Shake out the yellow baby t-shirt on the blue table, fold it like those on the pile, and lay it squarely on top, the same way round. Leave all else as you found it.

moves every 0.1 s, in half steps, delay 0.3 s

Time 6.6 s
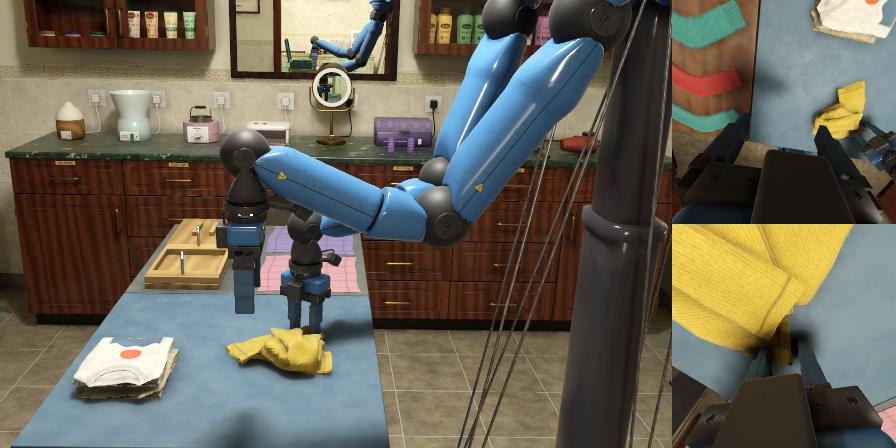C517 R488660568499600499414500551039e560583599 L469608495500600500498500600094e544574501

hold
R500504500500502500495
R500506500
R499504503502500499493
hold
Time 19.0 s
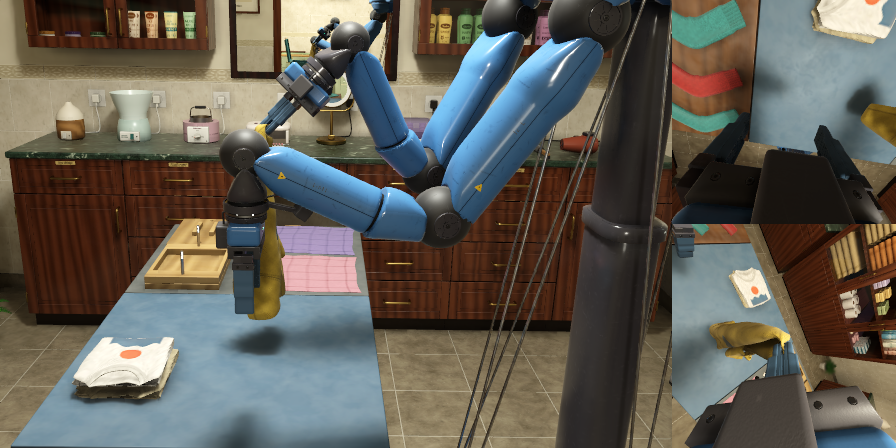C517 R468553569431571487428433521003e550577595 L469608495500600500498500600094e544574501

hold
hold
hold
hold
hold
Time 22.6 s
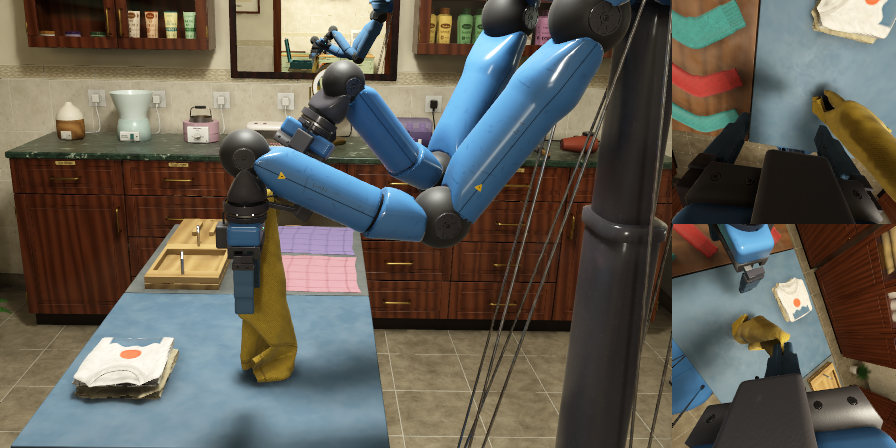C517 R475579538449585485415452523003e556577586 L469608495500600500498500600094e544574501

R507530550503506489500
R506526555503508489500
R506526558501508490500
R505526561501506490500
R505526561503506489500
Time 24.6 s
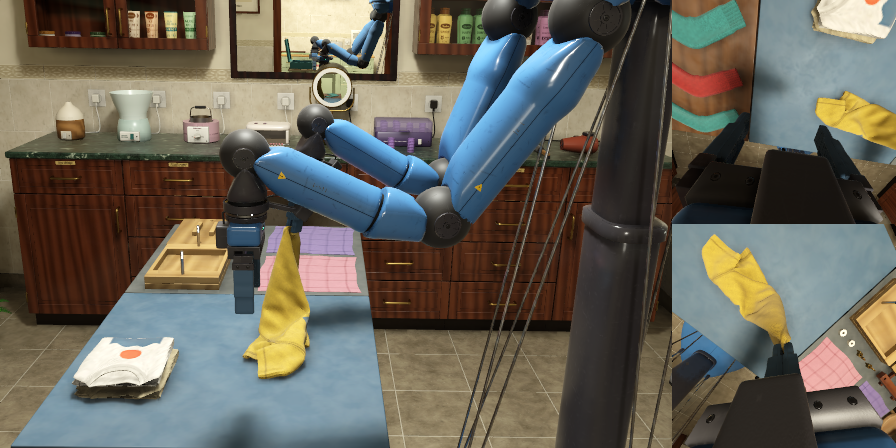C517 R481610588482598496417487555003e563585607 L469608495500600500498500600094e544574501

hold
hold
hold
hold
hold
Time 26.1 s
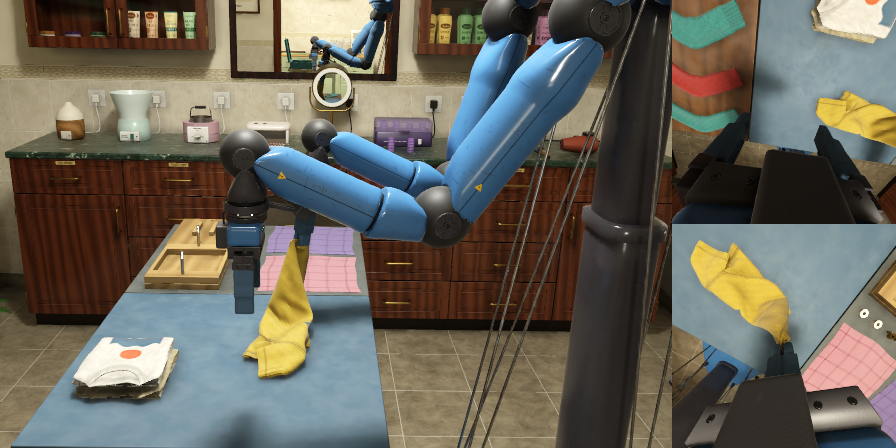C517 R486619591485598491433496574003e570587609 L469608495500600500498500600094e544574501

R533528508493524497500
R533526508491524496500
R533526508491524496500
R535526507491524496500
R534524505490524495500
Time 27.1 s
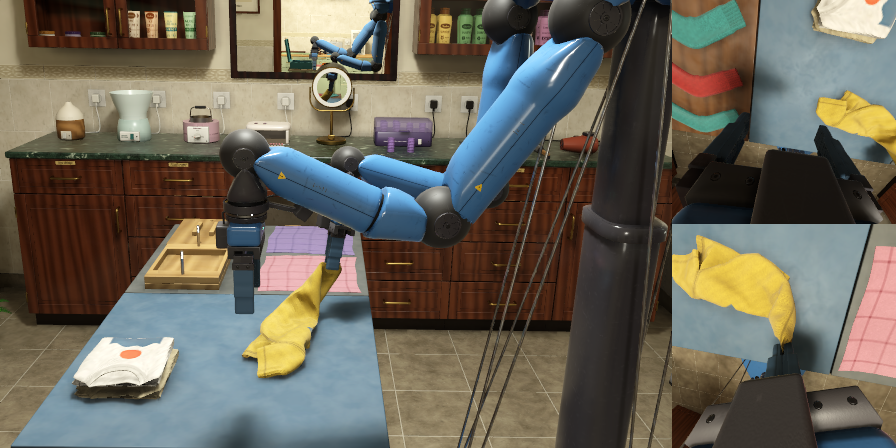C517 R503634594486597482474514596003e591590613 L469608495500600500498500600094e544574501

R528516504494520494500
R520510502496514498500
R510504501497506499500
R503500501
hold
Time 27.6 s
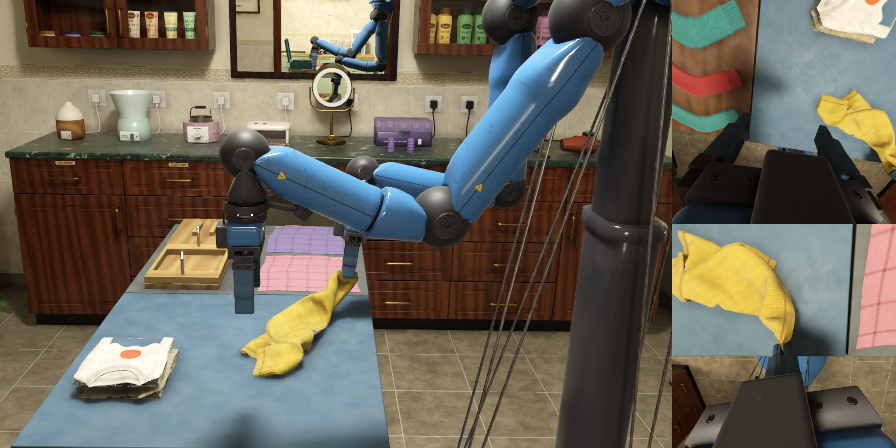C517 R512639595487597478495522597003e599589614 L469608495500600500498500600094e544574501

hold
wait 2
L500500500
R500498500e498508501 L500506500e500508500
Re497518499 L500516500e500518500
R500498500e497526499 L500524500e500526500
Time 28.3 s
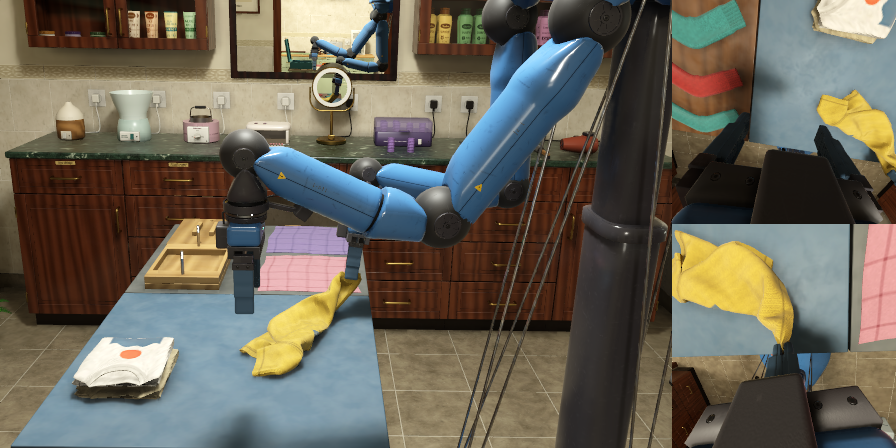C517 R512639595487596477496523597003e600589614 L469608495500600500498500600094e544574501

Re496532500 L500530500e500530500
Re493536500 L500534500e500536500
Re493536500 L500534500e500536500
Re490536499 L500532500e500534500
R500500500e490532499 L500530500e500532500
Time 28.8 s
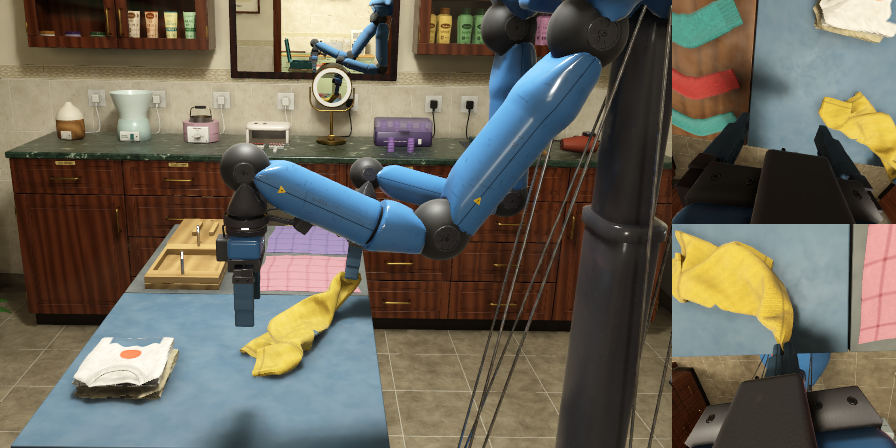C517 R512639596487596477496523597003e599597614 L469616495500600500498500600094e544582501

Re493526500 L502524499e500526500
L502516499e500516500
hold
L501502502
hold
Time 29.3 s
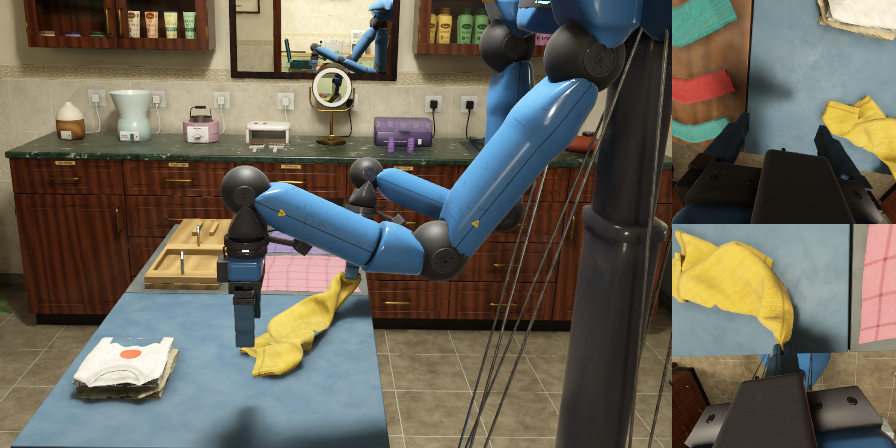C517 R512639595487596477496523597003e597604614 L469623495500600500498500600094e544589501

hold
hold
L501500516500504500497
R503500501 L499500536500506500491
R506500501499498498500 L500500557500510500500
R506498501499496498500 L502500572500514500485
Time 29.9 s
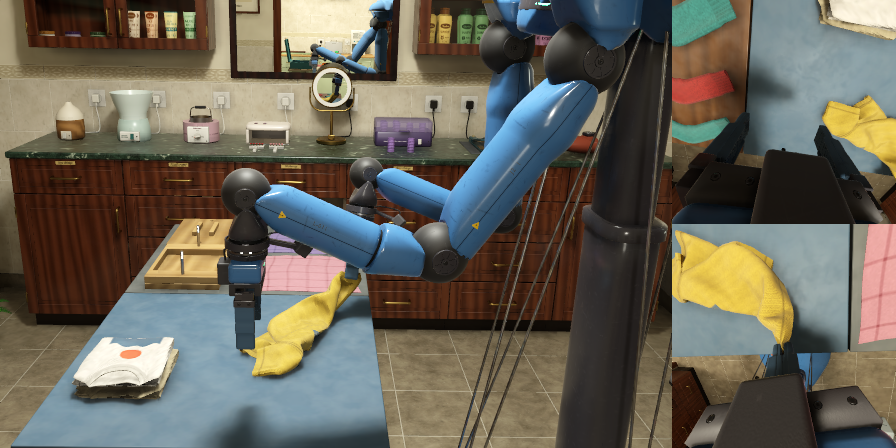C517 R512639595487596477496523597003e597604614 L469623495500600500498500600094e544589502

R506498501499496498500 L504500578500514500500
R507498500499496498500 L504500578500514500494
R507498500499496498500 L503502576500514500500
R506498499500496500500 L504502575500514500494
R506498499502496499500 L506502574502516499500
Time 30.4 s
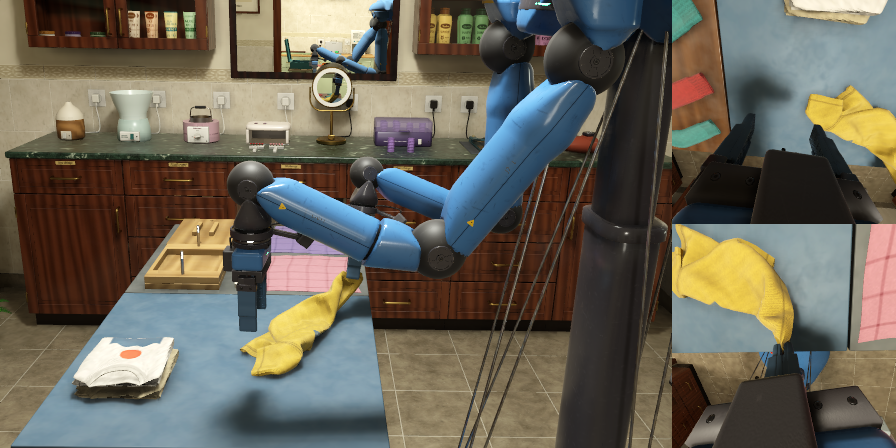C517 R514639596489596476494523597003e597604613 L469623513500600500509500600073e545590509

R507498500501496497500 L506500574502516499494
R507498500499496498500 L507500576501514502500
R507498500499496498500 L507502576501514502496
R507498500 L508506573500514500500
R507498500 L508508573500514500496
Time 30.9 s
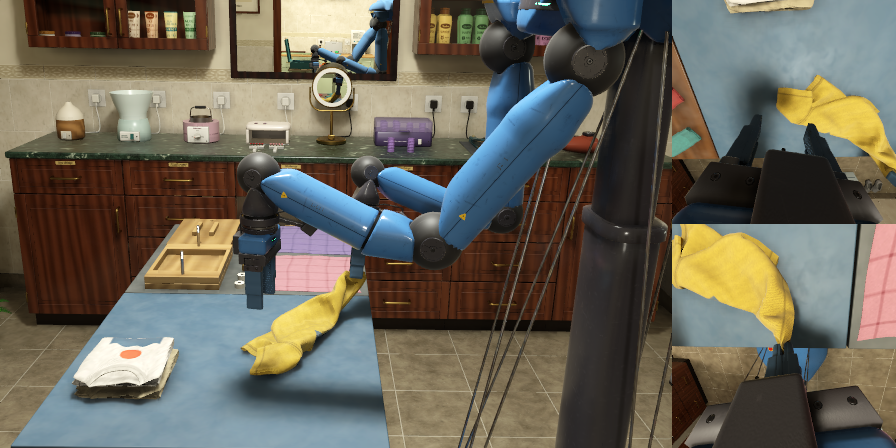C517 R515639596491597476490523597003e597604613 L470624533500600500523500597061e545589518

R509498499 L511514574502514499500
R509498499 L513516574502514499497
R508498502 L516520575501514502500
R508498502 L518526574501514502496
R509498499 L518532571500512500500
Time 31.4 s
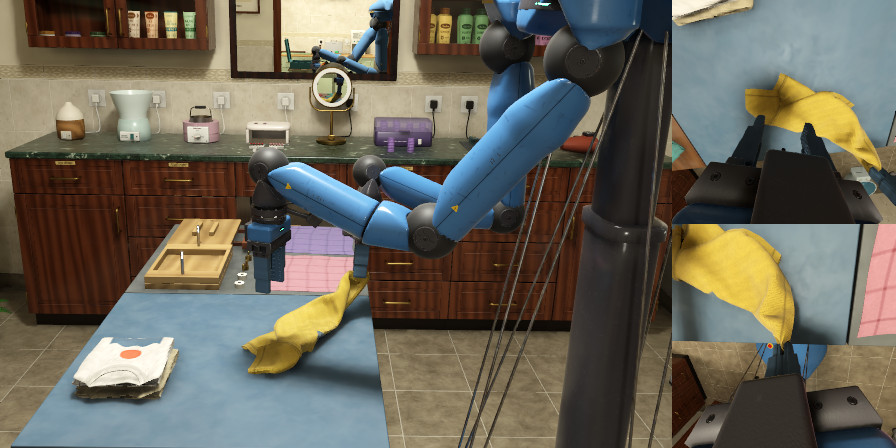C517 R517638596492597476489523597003e599604614 L473627554501600500536500593050e545587526

R509500499 L516534568500512500497
R507500500 L514534564500514500500
R507498500 L515536561503514501500
L514544557503512501500
R504500500 L512548549500508500497
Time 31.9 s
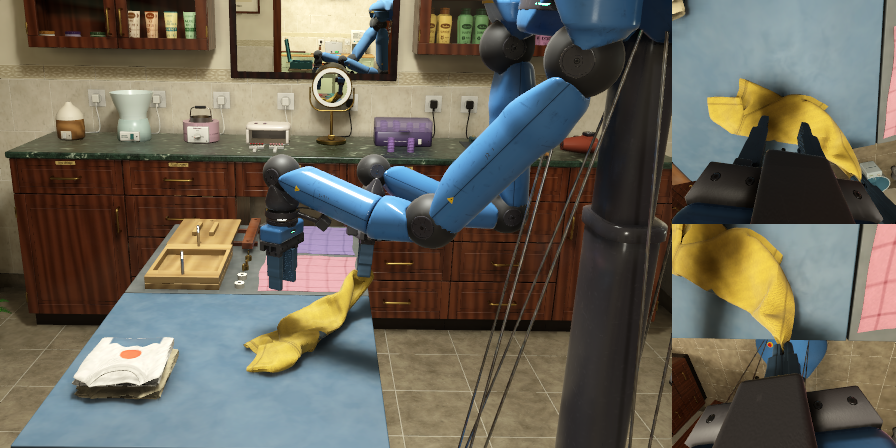C517 R520638596492597476489523597003e601604614 L477635573500600499548501588043e546585535

L509542537500506500500
L506534525
L503518512
R502498499
hold
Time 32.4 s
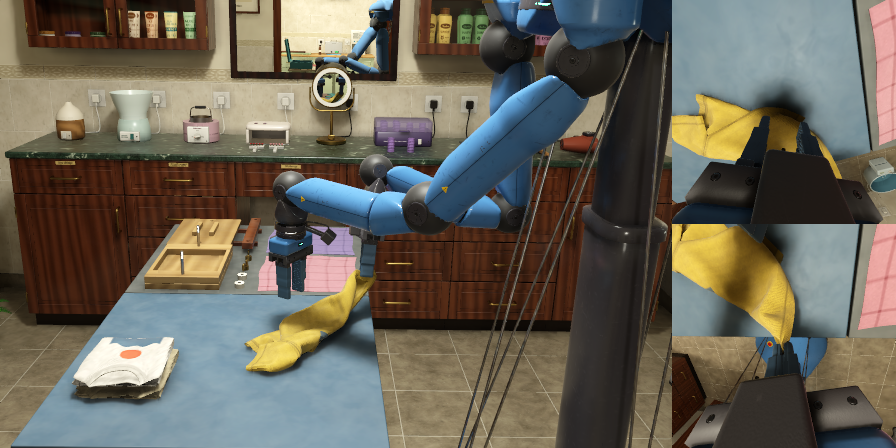C517 R521638596492597476489523597003e602604614 L480647586500600499555500583040e545581541

hold
hold
L507502507500508500500
L512506516500518500500
L515510517500520500500
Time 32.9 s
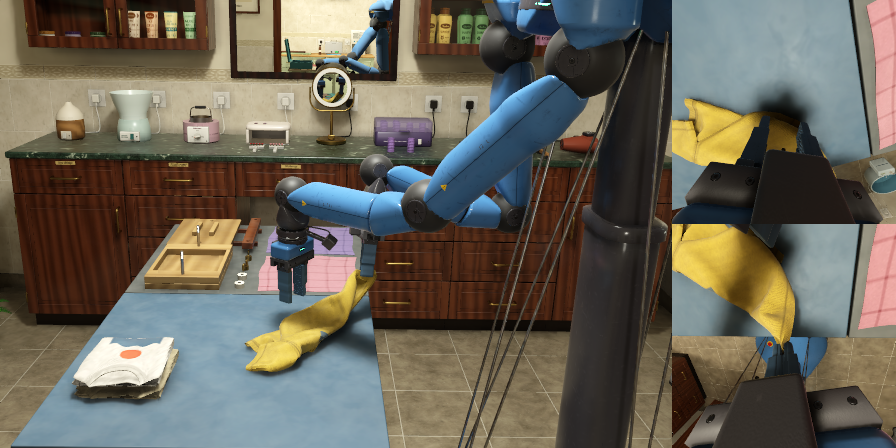C517 R521638596492597476489523597003e602604614 L481648587500600500555500583040e545581541

L512514511501518502500
L511518507501518502500
R500500500 L509522504500518500500
L506532501500512500500
L504536500
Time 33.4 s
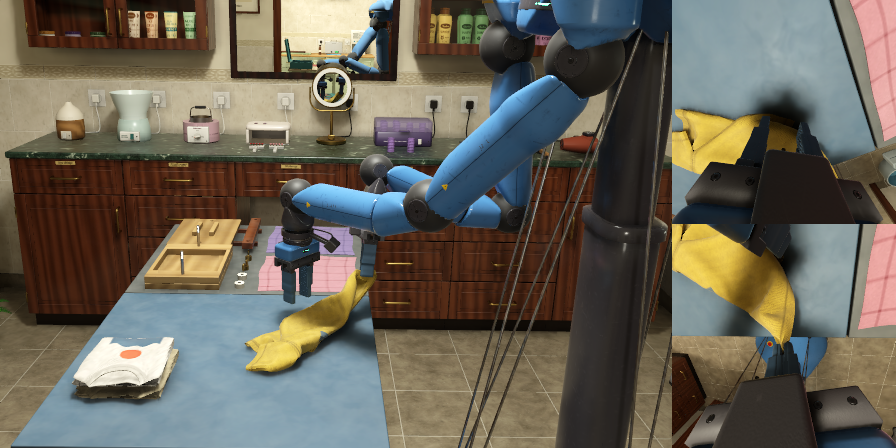C517 R521638596492597476489523597003e602604614 L484651591500600500567500574040e547582542

L502524499500502500500
hold
hold
hold
hold
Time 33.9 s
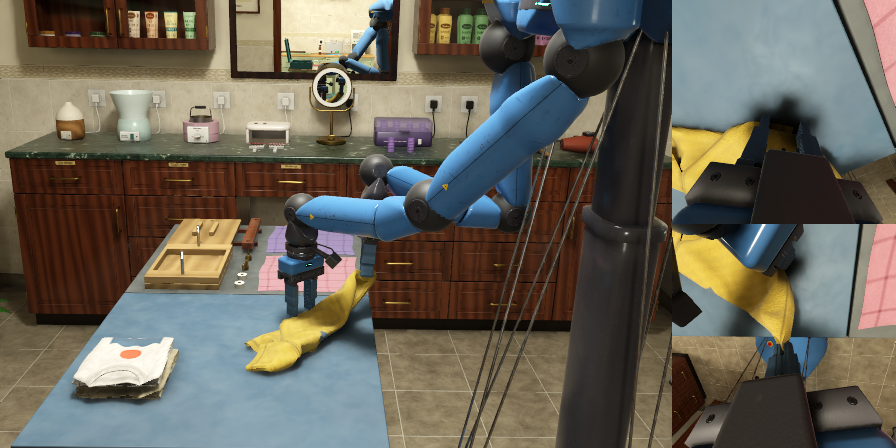C517 R521638596492597476489523597003e602604614 L485658591500600500573500568040e546581543

hold
L500504500
L502508499
L500510500
L500510500500498500500
L502508499
L503510501
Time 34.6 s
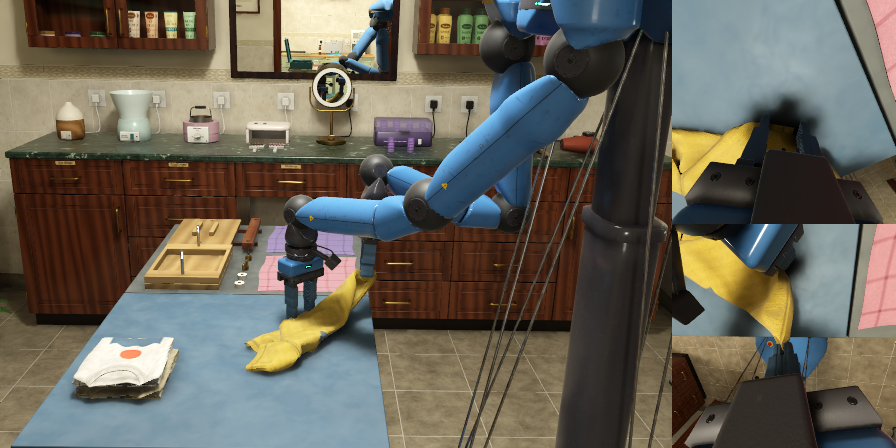C517 R521638596492597476489523597003e602604614 L485659591500600500573500568040e546581543

L500500500
hold
hold
hold
hold
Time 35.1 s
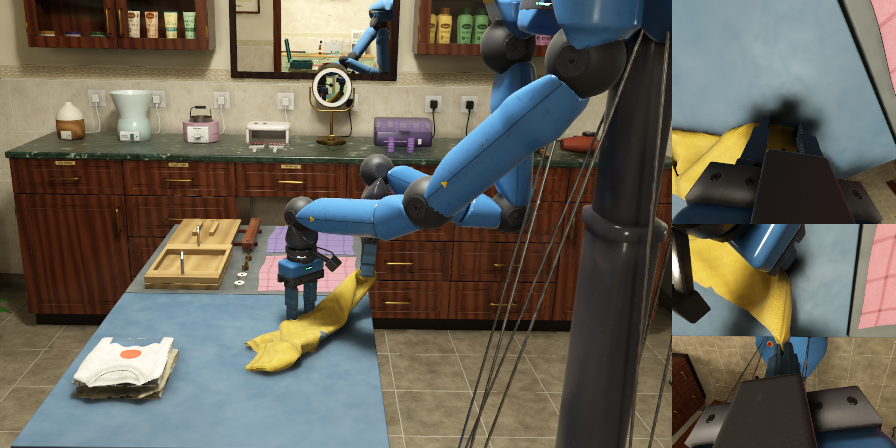C517 R521638596492597476489523597003e602604614 L485660591500600500572501569040e546580543

hold
hold
hold
hold
hold
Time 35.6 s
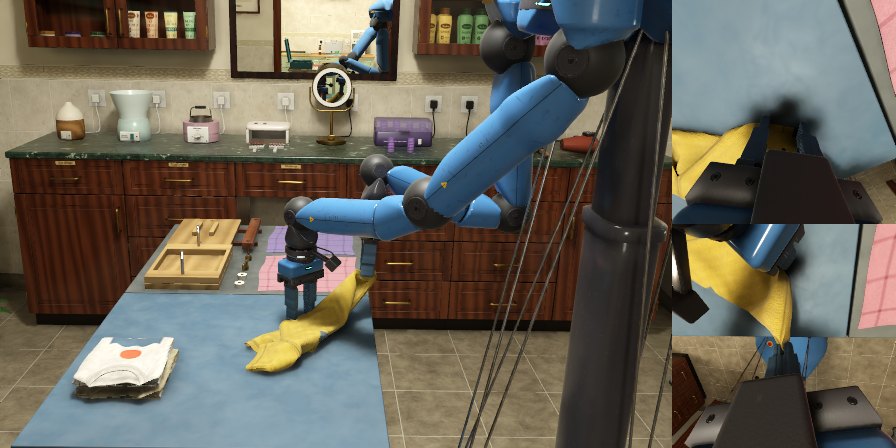C517 R521638596492597476489523597003e602604614 L485660591500600500572500569040e546580543

R500494500
R500488500
R501480497
R501476497
R502474499
R500474500
R499480498
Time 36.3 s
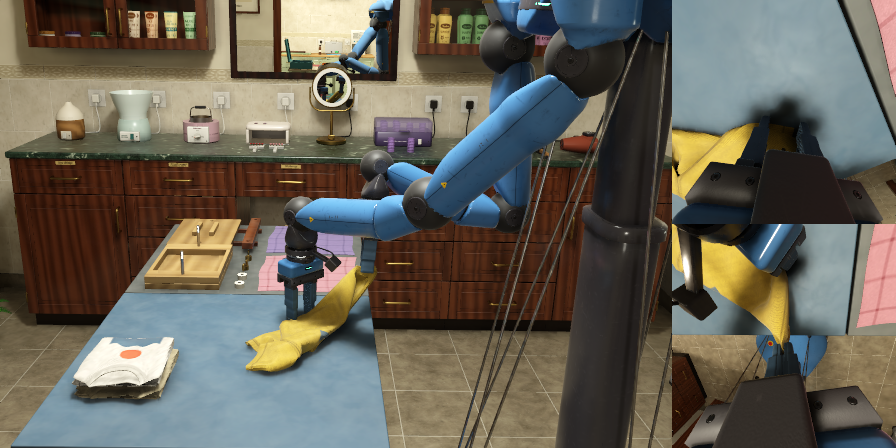C517 R521634596492597476489523597003e601604614 L485660591500600500572500569040e546580543

R499486498
R502492499
hold
hold
hold
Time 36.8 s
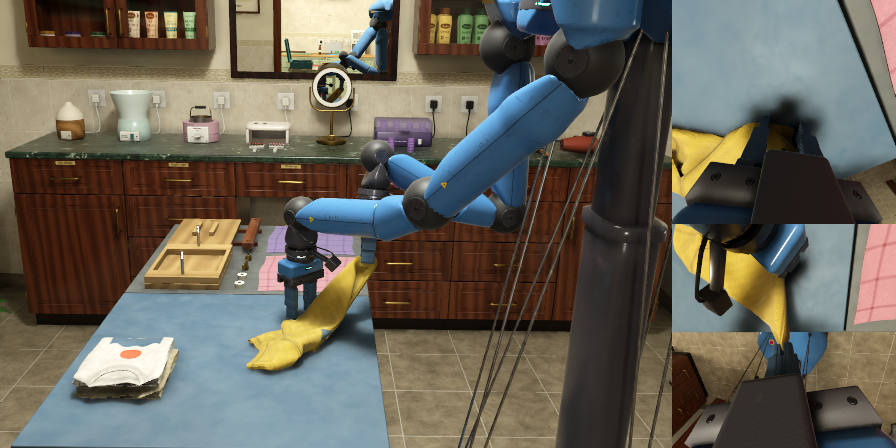C517 R521629595492597476489523597003e599604614 L485660591500600500572500569040e546580543

hold
L500498500
L501492502
L501490502
L498492501
L498494501
hold
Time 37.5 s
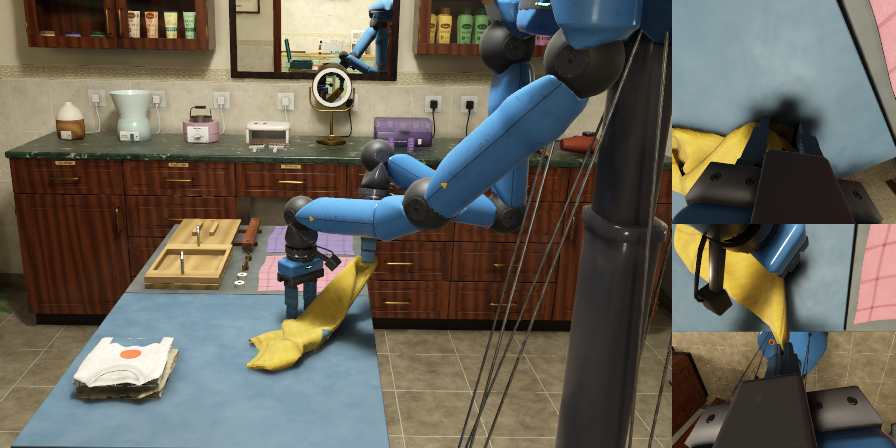C517 R521629595492597476489523597003e599604614 L485659591500600500572500569040e546581543

hold
hold
L503500501
L505500504
L506500506
L506500506
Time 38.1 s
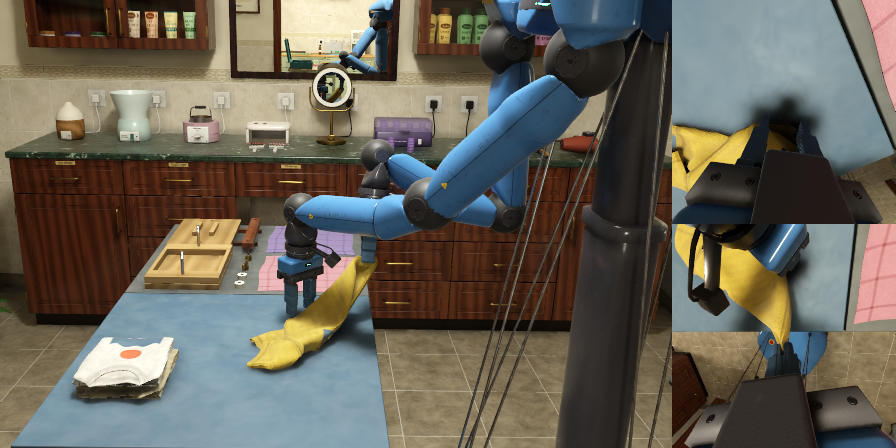C517 R521629595492597476489523597003e599604614 L485658591500600500572500569040e546581543

L505502504
L503504501
L500506500
L499510498502502499500
L500510500
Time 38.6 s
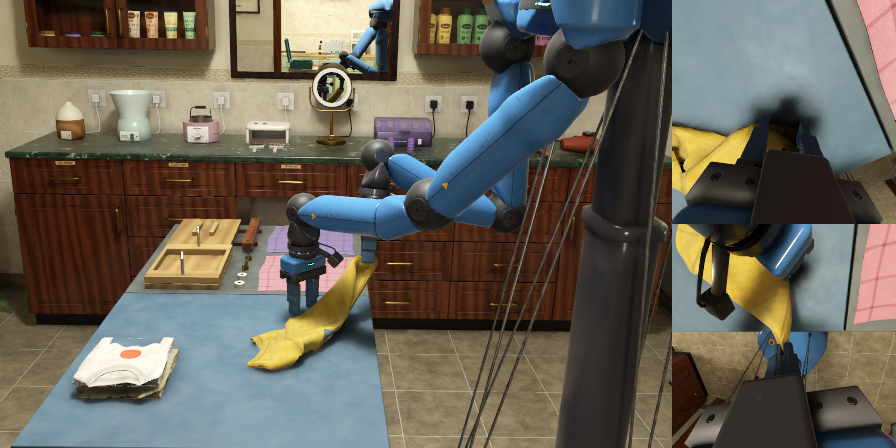C517 R521629595492597476489523597003e599604614 L486658592500600500572500569040e547581544

L500510500500500500500
L502512499
L500500500
hold
hold
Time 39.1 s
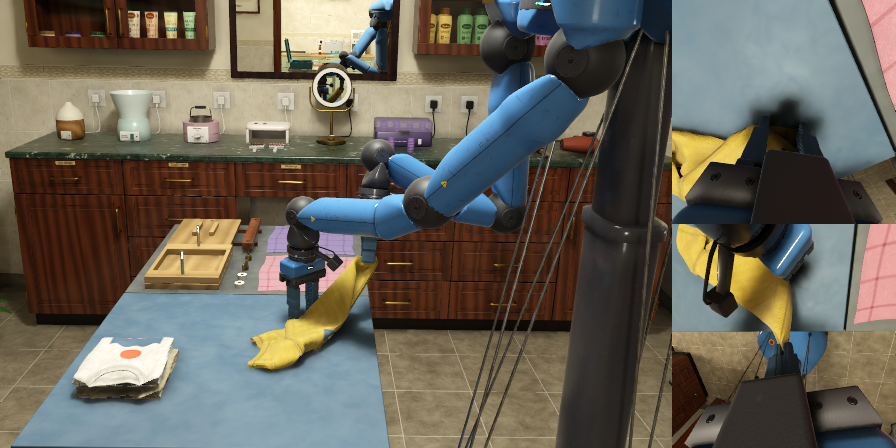C517 R521629595492597476489523597003e599604614 L486660592500600500573500569040e546580544

hold
hold
hold
hold
L502502499500500500493
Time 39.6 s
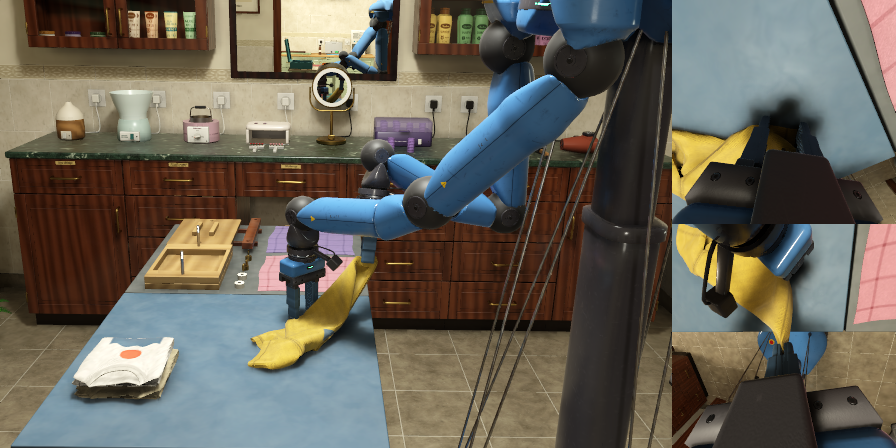C517 R521629595492597476489523597003e599604614 L486660592500600500573500569040e546580544

hold
L502504499
hold
L500504500500500500496
hold
L501504502502500499494
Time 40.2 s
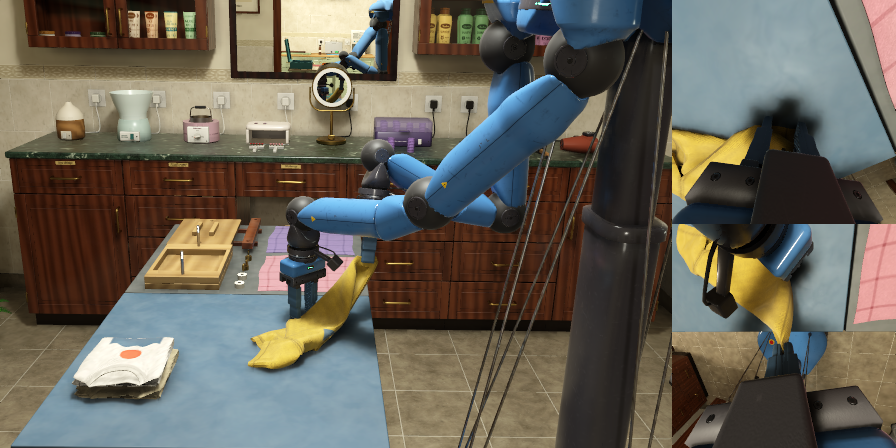C517 R521629595492597476489523597003e599604614 L486660592500600500573500569033e546580544

hold
L502504499500500500495
hold
L503504501500500500495
L502506499
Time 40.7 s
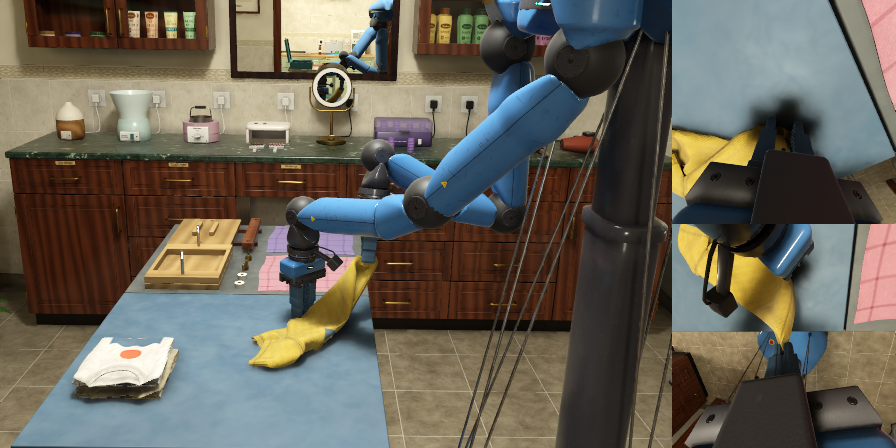C517 R521629595492597476489523597003e599604614 L486660592500600500573500569019e546580544

L502506499502500499495
hold
L500506500499500498497
hold
hold
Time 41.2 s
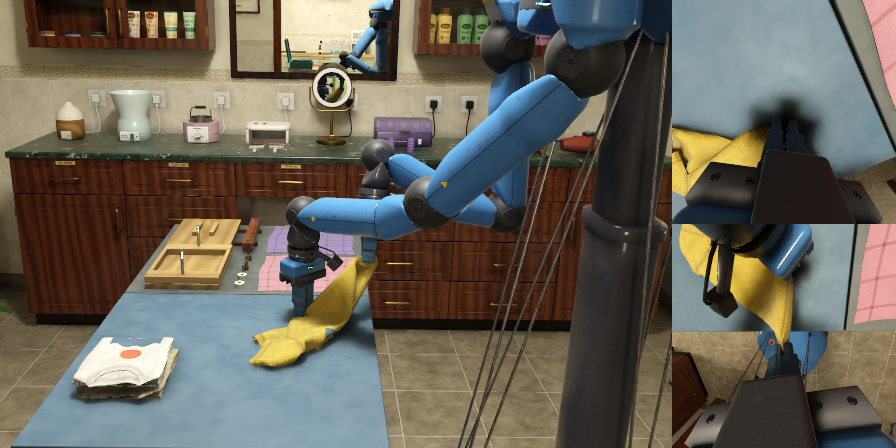C517 R521629595492597476489523597003e599604614 L486660592500600500573500569010e546580544

hold
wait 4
L502506499
hold
hold
hold
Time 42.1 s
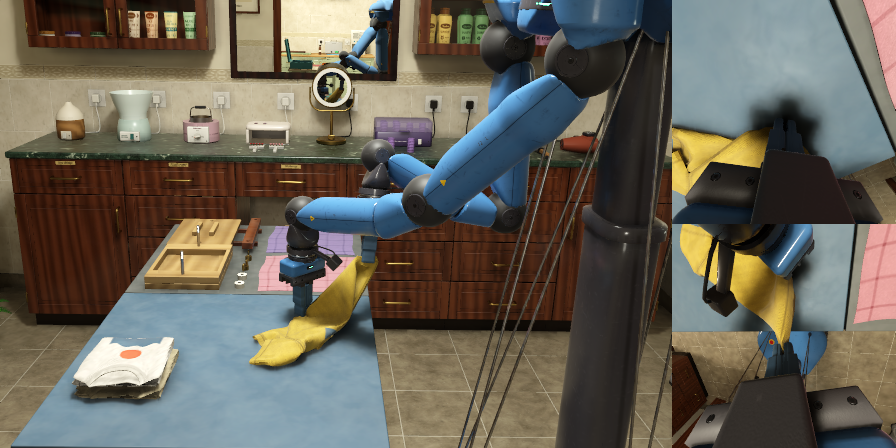C517 R521629595492597476489523597003e599604614 L486660592501600500573500569005e546580544

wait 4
L500508500
hold
L502506499
hold
hold
hold
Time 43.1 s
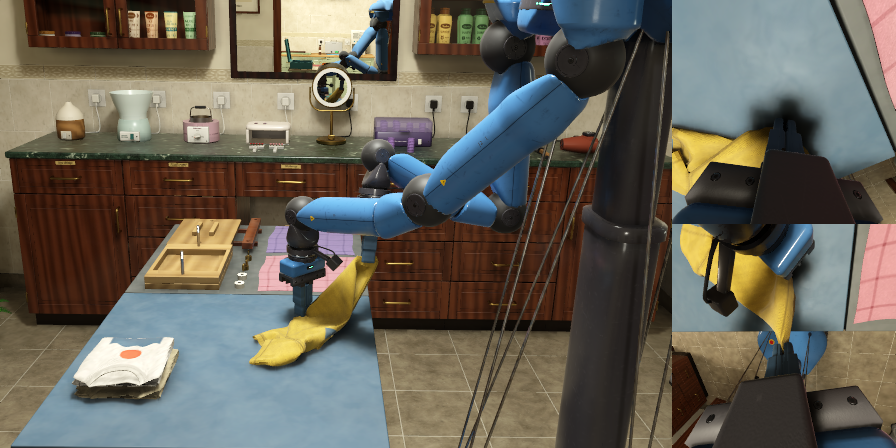C517 R521629595492597476489523597003e599604614 L486660592501600500573500569005e546580544

hold
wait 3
L500508500
hold
L502506499
hold
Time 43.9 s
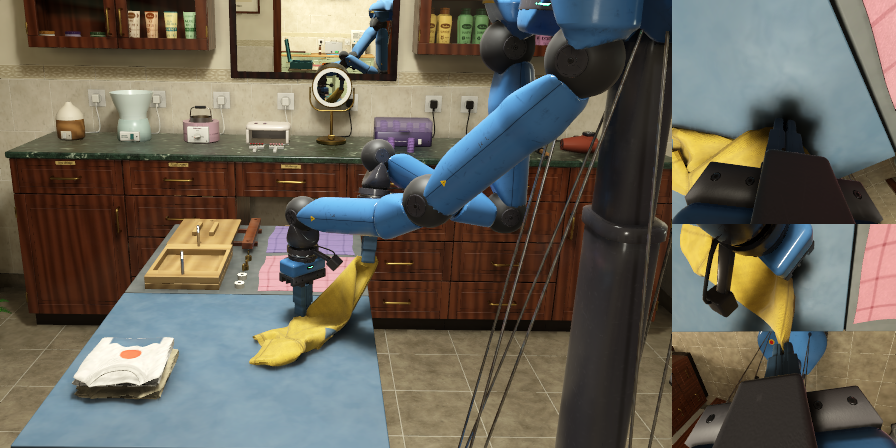C517 R521629595492597476489523597003e599604614 L486660592501600500573500569005e546579544

hold
hold
L502508499
hold
L500506500
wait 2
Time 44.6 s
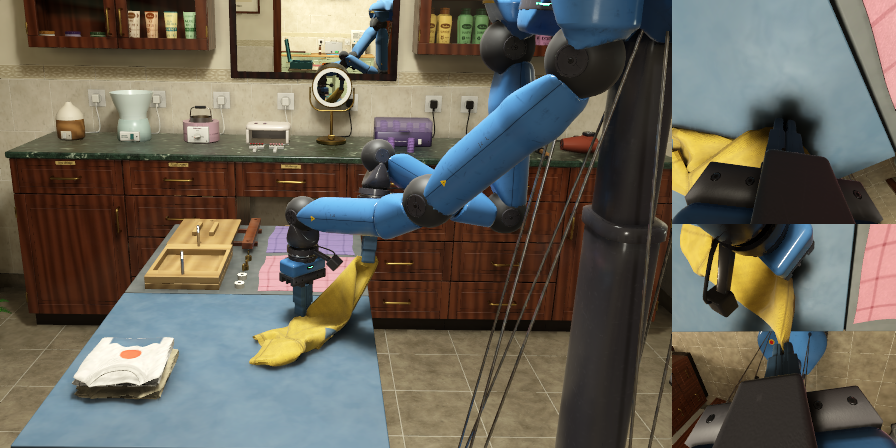C517 R521629595492597476489523597003e599604614 L486660592501600500573500569005e546580544

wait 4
L502508499
hold
hold
hold
L500506500
hold
hold
L502508499
hold
L502506499
hold
hold
L500508500
hold
hold
L502506499
hold
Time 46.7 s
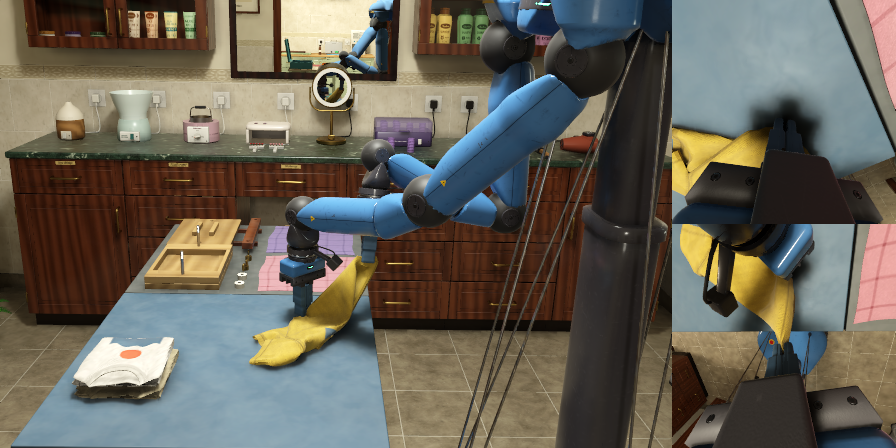C517 R521629595492597476489523597003e599604614 L486660592501600500573500569005e545579545

hold
hold
hold
R500498500499500503500 L499492498503494501500
R497496499499498503500 L495474496501488502500
R496494498500496504500 L490452495500484500495
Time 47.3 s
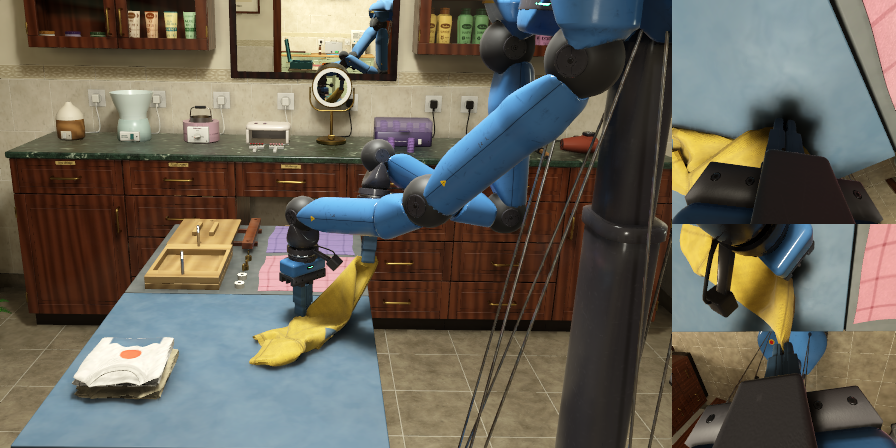C517 R521629595492597476489523597003e599604614 L486660592500600500573500569005e546580544

R496492498500494507500 L489438493500480500500
R496490498498494508500 L490436492500478500500
R494490499498494508500 L489442490501476502500
R493488500502492511500 L486446490502474503500
R490486499505488511500 L484452486501472506500
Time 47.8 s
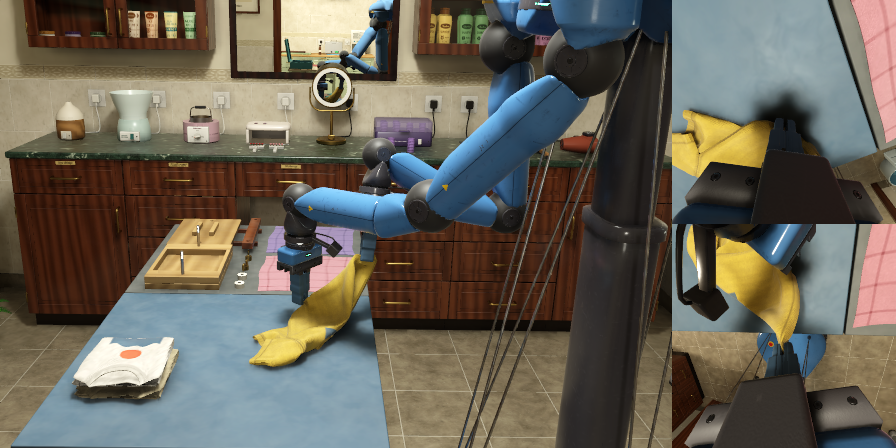C517 R520628595488596475485523596003e600604614 L484649591500600500562500578002e547582542

R487484499506484513500 L483454485501470506500
R486482500506484513500 L484456482501470506500
R485480498506484513500 L483458480503470508500
R483478499506484513500 L483460477503470508500
R480476498506484513500 L482462476504470507500
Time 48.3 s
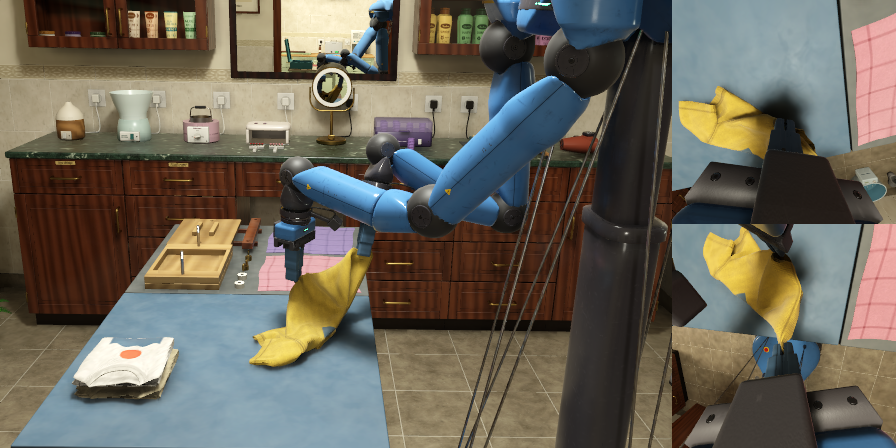C517 R518624595481595476472518594003e600604614 L480635587495600502540500592002e547584539

R478474499506484513500 L482464476503472508500
R478474499506484513500 L484464475503472508500
R477474498506484513500 L483464473503470508500
R477474498506484513500 L483464473503470508500
R477472498506486513500 L484464475503470508500
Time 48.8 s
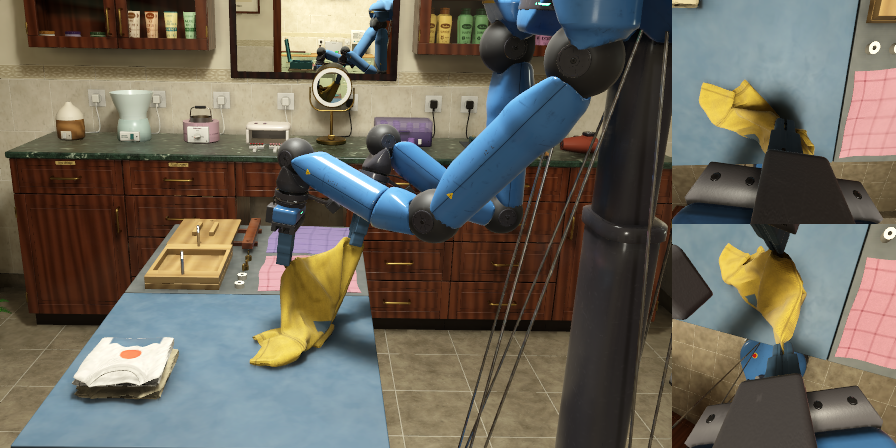C517 R512618594473594478457509590003e596604614 L475624581487599502513500599002e548585536

R476472499506486513500 L487464475503470508500
R476472499507484512500 L487464475504470507500
R476474499509484511500 L487464475507472507500
R476472499512484511500 L487464475508472509500
R475472497512484511500 L488464477508472509500
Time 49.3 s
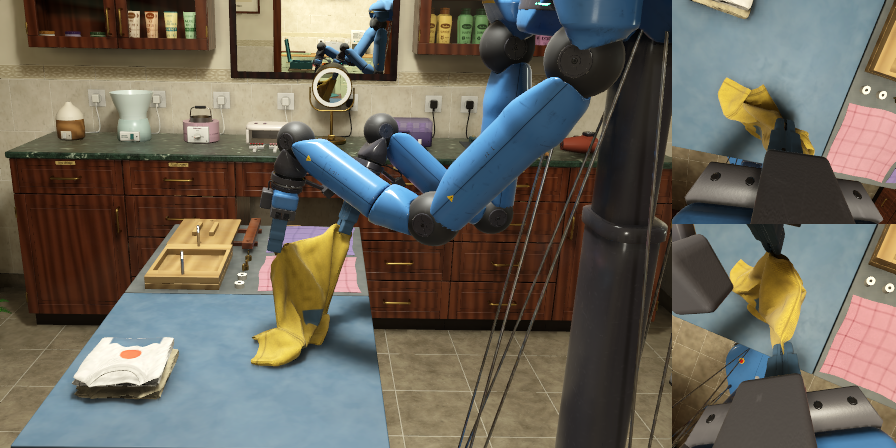C517 R506610594465591478444498583003e590604613 L471614574479598501485496599002e547585534

R473470498512484511500 L490464476510472508500
R471470499514484510500 L490464476510472508500
R470468497514484510500 L490466476508474509500
R469468496512484511500 L490466476509474511500
R469468496513484513500 L490466473511472510500
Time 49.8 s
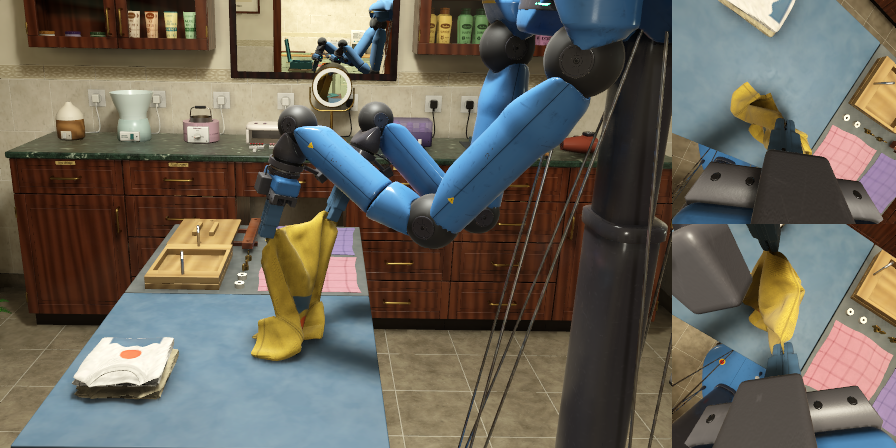C517 R499603594458589482433483572003e581604612 L468604567471596502460486590002e546586532

R469466496515484512500 L490466473510472508500
R467466497514484510500 L491466475508472509500
R465466496512484511500 L491466475509472511500
R465466496512484511500 L491466475511472510500
R466466495512484511500 L491466475510472508500
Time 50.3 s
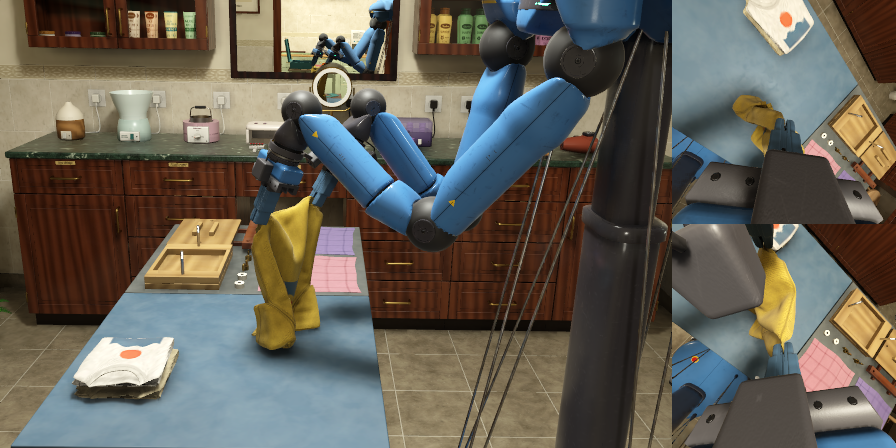C517 R490594592452586487425467558003e570602609 L465595560462593502440474575002e546586530

R465464493514484510500 L491464475510474508500
R465464493514484510500 L491464478511474510500
R465466493515484509500 L491464478512474511500
R464466492517486508500 L492464479514474510500
R464464492517486508500 L492464479515476509500
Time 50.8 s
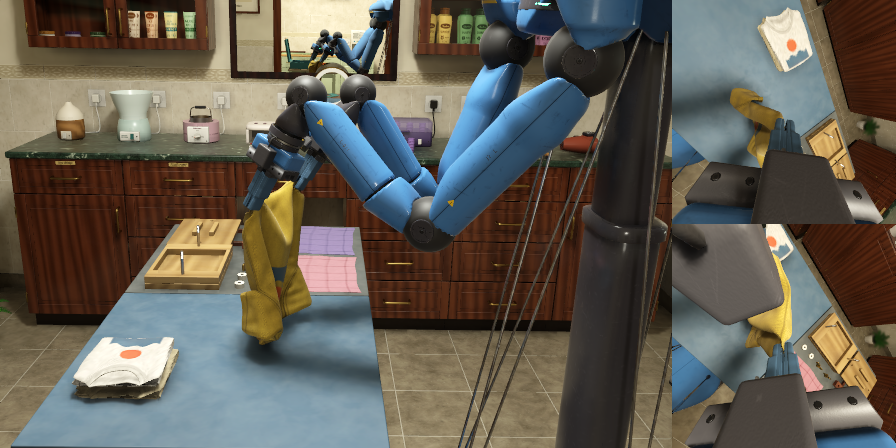C517 R480584591445583489422453541003e560598607 L462585553454589500426461555002e544586528

R463464490516486507500 L492464479516476511500
R460464489516486507500 L492464479516476511500
R459464488516486507500 L492464479515476512500
R460462485519486507500 L492464479515476512500
R460462485519486507500 L493464481516476511500
